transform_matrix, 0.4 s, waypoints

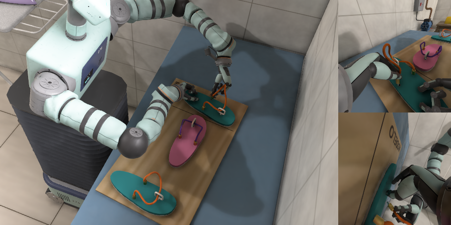R 489 148 832, 74 33 -58, -41 91 0, 11, tips 12 23 104, 13 56 104, 5 37 61. L 561 152 866, -33 -55 -77, -86 51 0, 0, tips 13 -33 106, 14 -47 106, 6 -37 55. Base. Camera 683 -774 1874, -20 60 -78, 94 35 3
right matrix: -0.528 -0.411 0.743 0.489 -0.242 0.911 0.333 0.148 -0.814 -0.004 -0.580 0.832; gripper: 0.011; thumb: 0.012 0.023 0.104; index: 0.013 0.056 0.104; middle: 0.005 0.037 0.061
left matrix: -0.388 -0.861 -0.330 0.561 -0.660 0.509 -0.553 0.152 0.644 0.003 -0.765 0.866; gripper: 0.000; thumb: 0.013 -0.033 0.106; index: 0.014 -0.047 0.106; middle: 0.006 -0.037 0.055
base: 0.000 0.000 0.000

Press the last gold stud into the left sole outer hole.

right matrix: -0.531 -0.409 0.742 0.489 -0.241 0.912 0.331 0.148 -0.812 -0.003 -0.583 0.830; gripper: 0.013; thumb: 0.012 0.022 0.104; index: 0.013 0.058 0.105
left matrix: -0.391 -0.861 -0.326 0.561 -0.661 0.509 -0.552 0.148 0.641 0.000 -0.768 0.859; thumb: 0.013 -0.047 0.102; index: 0.016 -0.033 0.102; middle: 0.006 -0.038 0.054
